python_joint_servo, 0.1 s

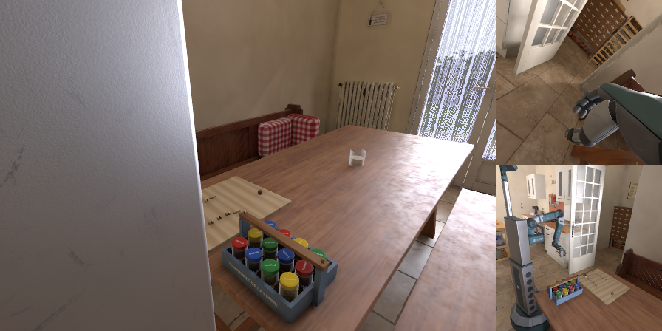R joints 15 68 129 -54 0, 427 -82 811, 0 0 -100, 97 -26 0, 32, tips 15 23 124, 24 70 125, 6 70 126. Torso joints 793. Base. Camera -229 -29 1303, 51 -77 -39, -84 -54 -2
arm.servo_j([0.260, 1.186, 2.246, -0.937, -0.002])
arm.gripper.move(0.032)
arm.move_thumb(0.015, 0.023, 0.124)
arm.move_index(0.024, 0.070, 0.125)
arm.move_middle(0.006, 0.070, 0.126)
torso.move(0.793)
base.move(0.000, 0.000, 0.000)

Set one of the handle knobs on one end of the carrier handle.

arm.servo_j([0.259, 1.188, 2.242, -0.935, 0.000])
arm.move_middle(0.006, 0.071, 0.125)
base.move(0.009, 0.000, -0.038)
